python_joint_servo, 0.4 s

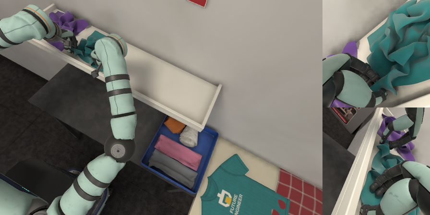R joints 113 44 -61 57 141 -97 1, 599 -60 1213, 8 -1 -100, 32 95 1, 25, tips 13 21 104, 18 59 105, 3 59 105. L joints 122 40 -70 63 122 -123 107, 602 82 1221, -9 -3 -100, -95 -29 9, 4, tips 14 -35 101, 17 -50 103, 3 -53 104. Torso joints 215. Base. Camera 272 -413 1776, 45 11 -89, 45 -89 12
right.servo_j([1.980, 0.765, -1.069, 0.998, 2.454, -1.686, 0.016])
right.gripper.move(0.025)
right.move_thumb(0.013, 0.021, 0.104)
right.move_index(0.018, 0.059, 0.105)
right.move_middle(0.003, 0.059, 0.105)
left.servo_j([2.130, 0.692, -1.222, 1.096, 2.132, -2.151, 1.863])
left.gripper.move(0.004)
left.move_thumb(0.014, -0.035, 0.101)
left.move_index(0.017, -0.050, 0.103)
left.move_middle(0.003, -0.053, 0.104)
torso.move(0.215)
base.move(0.000, 0.000, 0.000)

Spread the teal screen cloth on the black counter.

right.servo_j([1.979, 0.765, -1.070, 1.000, 2.454, -1.686, 0.017])
right.gripper.move(0.001)
right.move_thumb(0.014, 0.036, 0.100)
right.move_index(0.018, 0.048, 0.103)
right.move_middle(0.003, 0.051, 0.104)
left.servo_j([2.129, 0.702, -1.223, 1.120, 2.128, -2.145, 1.876])
left.gripper.move(0.000)
left.move_thumb(0.014, -0.041, 0.100)
left.move_index(0.017, -0.045, 0.102)
left.move_middle(0.003, -0.050, 0.104)
